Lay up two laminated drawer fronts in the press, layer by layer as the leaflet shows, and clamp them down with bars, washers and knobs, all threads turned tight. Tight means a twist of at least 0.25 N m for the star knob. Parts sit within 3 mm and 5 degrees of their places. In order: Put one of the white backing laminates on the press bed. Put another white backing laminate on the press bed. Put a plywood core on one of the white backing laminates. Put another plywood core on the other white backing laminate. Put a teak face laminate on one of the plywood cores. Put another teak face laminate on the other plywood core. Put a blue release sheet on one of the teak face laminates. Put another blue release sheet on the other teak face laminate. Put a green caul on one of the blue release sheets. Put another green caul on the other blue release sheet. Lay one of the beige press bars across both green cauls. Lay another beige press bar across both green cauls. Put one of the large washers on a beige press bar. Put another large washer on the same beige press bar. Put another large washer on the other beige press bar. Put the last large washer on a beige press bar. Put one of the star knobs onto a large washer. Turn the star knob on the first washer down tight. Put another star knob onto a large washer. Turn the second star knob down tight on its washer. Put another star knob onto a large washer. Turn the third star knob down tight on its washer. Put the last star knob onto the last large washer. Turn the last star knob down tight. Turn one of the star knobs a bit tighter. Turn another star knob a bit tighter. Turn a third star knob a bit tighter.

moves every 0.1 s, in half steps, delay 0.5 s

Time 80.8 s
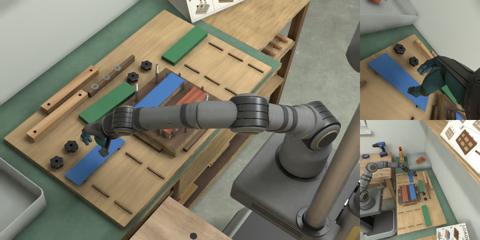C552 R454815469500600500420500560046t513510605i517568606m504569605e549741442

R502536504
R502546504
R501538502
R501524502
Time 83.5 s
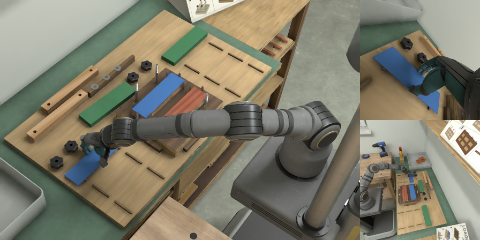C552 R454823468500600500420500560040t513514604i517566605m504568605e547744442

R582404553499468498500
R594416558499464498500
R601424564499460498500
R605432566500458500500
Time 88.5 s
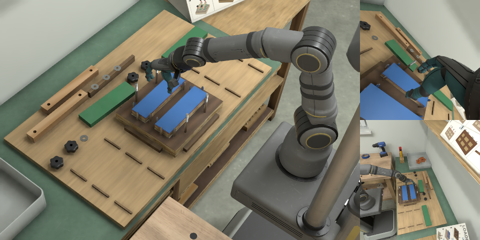C552 R493789513500600500423500563063t512501605i518577605m504577605e578713468

R429616520
R457618512501502502500
R478604509
R492574506
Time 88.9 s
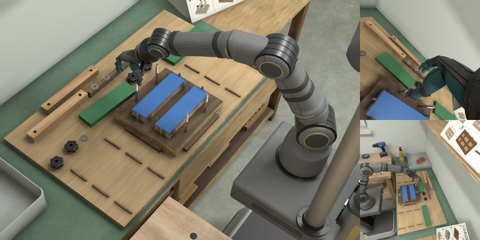C552 R471792518501600499425501566063t512501605i518577605m504577605e559725472

R497544504
R501520502
hold
hold
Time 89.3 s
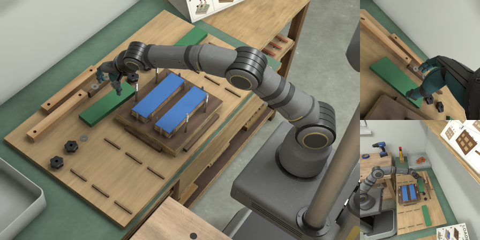C552 R460812521501600499426501567063t512501605i518577605m504577605e548738475

hold
hold
R500518500
R502536499
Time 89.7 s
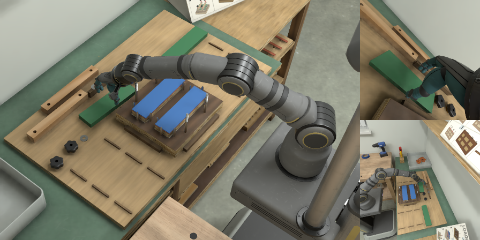C552 R459817521500600500426500567063t512501605i518577605m504577605e546740475

R502546499
R502540499
R500524500
R500512500
hold
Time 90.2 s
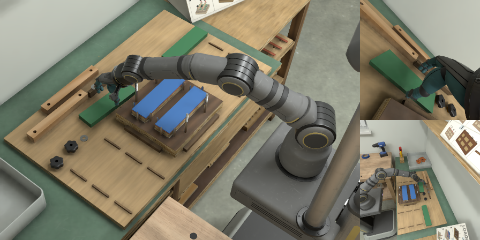C552 R459819521500600500426500567063t512501605i518577605m504577605e546741475

hold
hold
Rt500505500i500495500m500495500
hold
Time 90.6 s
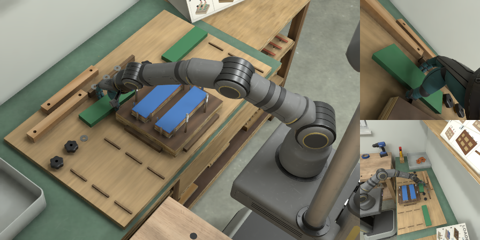C552 R459825521500600500426500567063t512501605i518577605m504577605e544744475

Ri500495500m500495500
Rt500504500i500495500m500495500
Rt500504500i500495500m500495500
Rt500501500i500499500m499500500
Rt500509500i500495500m500498500
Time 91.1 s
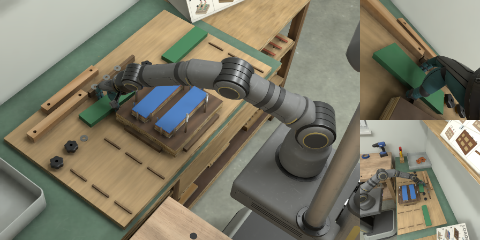C552 R459825520500600500426500567056t513504605i517573605m504574605e544744475

Rt501518498i500490499m500496499
Rt501524497i500486499m500493499
Rt501522497
R501484502t501523497i500484498m500491499
R501456502
R501420502
R503388501i499485498
R503366501
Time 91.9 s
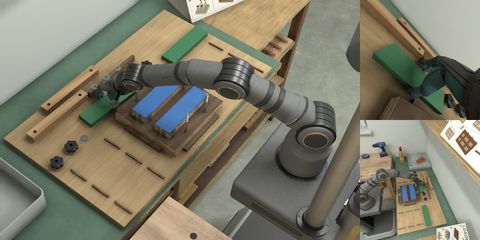C552 R459825520500600500426500567050t512508605i518570605m503571605e544744475

R503356501
R512356501
R525360501500498500500
R555378502500496500500
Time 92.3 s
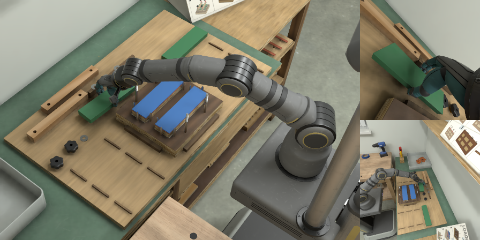C552 R459815521500600500426500567049t512508605i518570605m503570605e547739474

R589408503500494500500
R620442503500492500500
R637470501500492500500
R641496501499492498500
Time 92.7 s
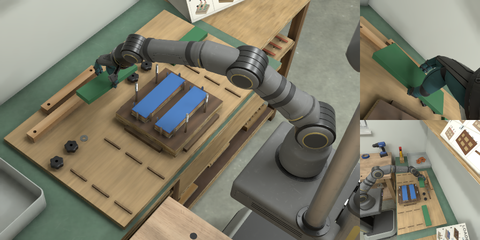C552 R461790520500600500426500567049t512508605i517570605m503570605e553731474

R637522501499492498500
R615556503497492499500
R581592502
R545612500
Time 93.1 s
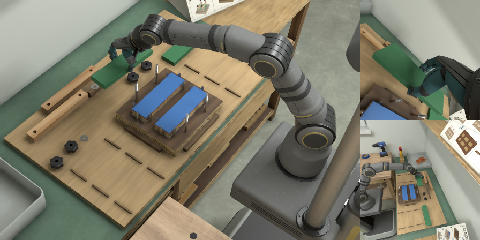C552 R477780521499600500423499564049t512508605i517570605m503570605e568718472

R521610501
R507586501
R503554501
R500528500
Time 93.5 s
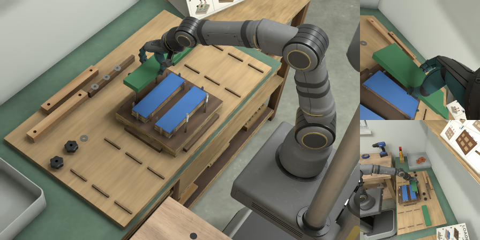C552 R496787521499600500420499561049t512508605i517570605m503570605e582711471

hold
R501502502
hold
hold
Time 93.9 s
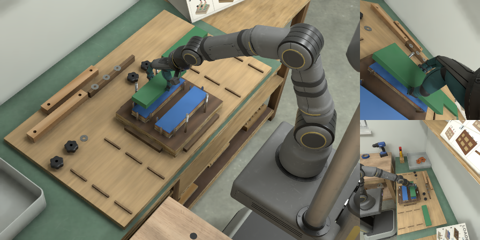C552 R499802521499600499420500560049t512508605i517570605m503570605e578713473

hold
R498504501501500497500
R498512501
R498516501
R499518503
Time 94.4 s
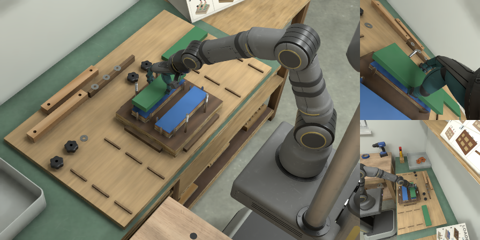C552 R499804521499600499420500560049t512508605i517570605m503570605e577714473

R501518502
R501518502
R501516502
R501516502
hold
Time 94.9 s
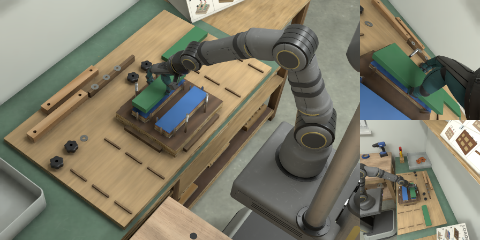C552 R498806521501600500420501560049t512508605i517570605m503570605e575714473

hold
R500500500
hold
hold
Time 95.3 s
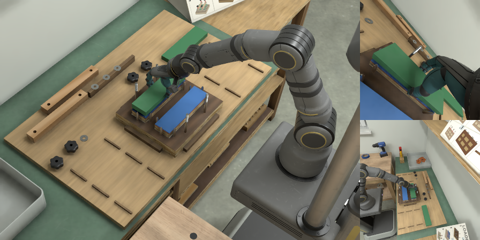C552 R498809521501600500420501560049t512508605i517570605m503570605e574715474

hold
Rt501512499i500492499m500496499
Rt501500500i500499500m500499500
R501496502t500499500i500501500m500501500
R501490502t500499500i500502500m500502500
R501464502t500499500i500502500m500503500
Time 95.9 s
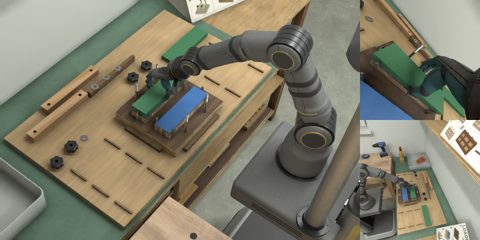C552 R498810521501600500420501560051t513507605i517570605m503570605e573715474

R501434502t500498500i500503500m500503500
R502404508t500495500i500505500m500505500
R505388520t500496500
R514394547t500498500i500503500
R524414575
R533452602
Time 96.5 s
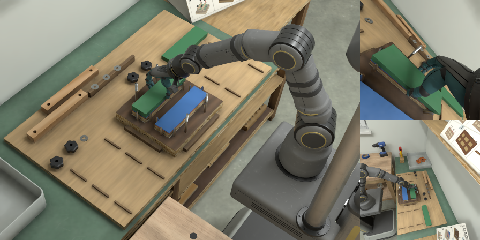C552 R498805521500600500420500560055t513505605i517572605m503573605e576714473

R536486616
R538518622
R538536622
R538548622
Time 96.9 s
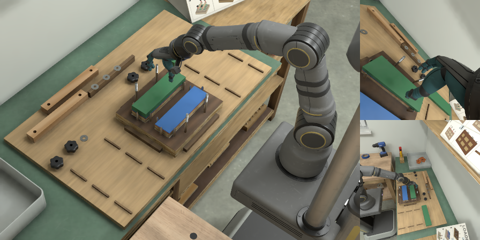C552 R500789527500600500420500560063t513501605i518577605m503577605e582712473

R537552620
R536556618
R538556617
R538556617
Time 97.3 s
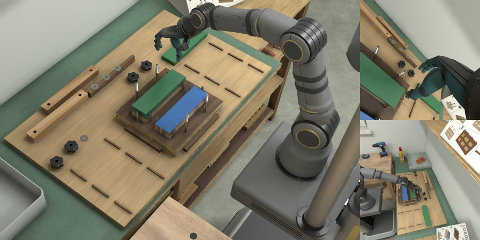C552 R507790548501600499420501560063t513501605i518577605m503577605e580714480

R538556617503500501500
R536558614
R534562608
R526566583
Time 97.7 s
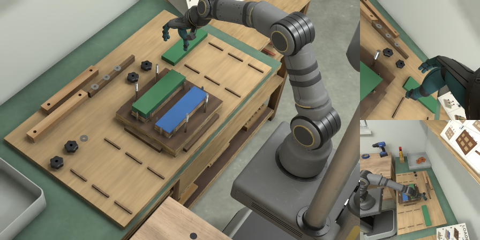C552 R512798565501600499420501560063t513501605i518577605m503577605e577721493

R518568554
R508554525
R503534510
R502516504
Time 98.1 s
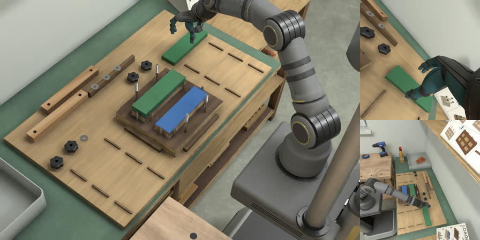C552 R518807584501600500420501560063t513501605i518577605m503577605e576731507

hold
hold
hold
hold
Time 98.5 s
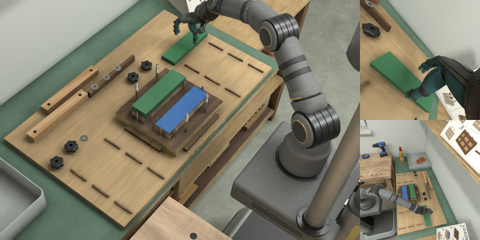C552 R520817591501600500420500560063t513501605i518577605m503577605e576739513

hold
hold
R499500498
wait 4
R500518500
R500536500
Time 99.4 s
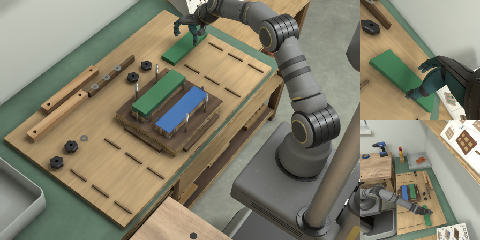C552 R520817591500600500420500560063t513501605i518577605m503577605e576739514

R500546500499500503500
R500540500
R500524500
R500512500500500500500
hold
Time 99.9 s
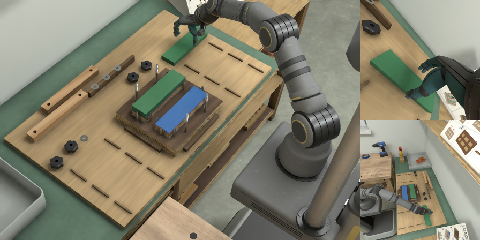C552 R520820591501600500420500560063t513501605i518577605m503577605e576740514

hold
hold
Rt500502500i500497500m500497500
Rt500504500i500495500m500495500
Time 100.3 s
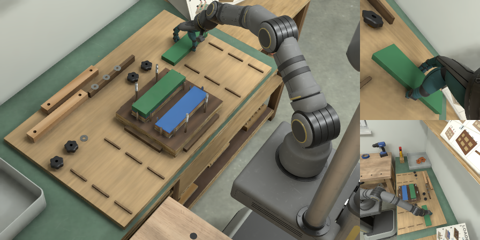C552 R520825591499600500420499560063t513501605i518577605m503577605e577743516

Rt500504500i500495500
Rt500504500i500495500m500495500
Rt500504500i500495500m500495500
Rt500504500i500499500m500495500
Rt500503500i500498500m500499500
Rt500512500i500493500m500497500
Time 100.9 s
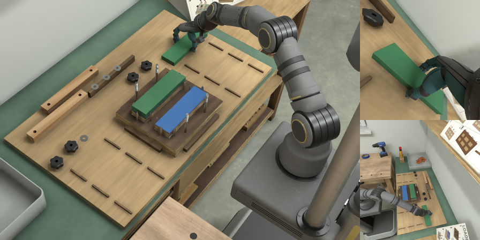C552 R520825591500600500420500560057t513503605i517573605m503574605e576743516

Rt501520498i500487499m500494499
Rt501523497i500486498m500493498
R500496500t501523497i500485498m500491498
R500472500
R500444496
R498414474
R497398450
R497394426
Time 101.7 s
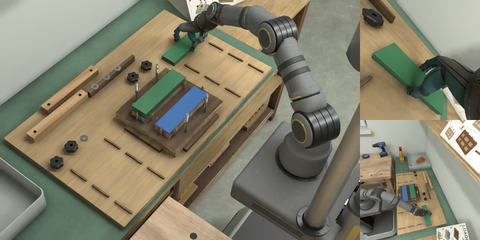C552 R520825591500600500420500560050t513507605i518569605m503570605e576743516

R497396414
R497400403
R497404399
R498412392
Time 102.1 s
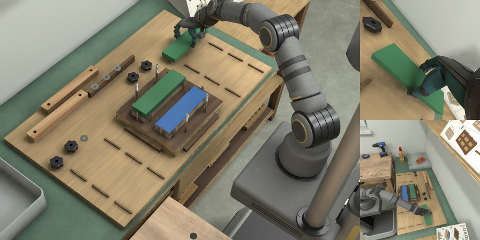C552 R520816589500600500420500560049t512507605i518569605m503570605e577735511

R497422386
R495442377
R494460371
R494480367
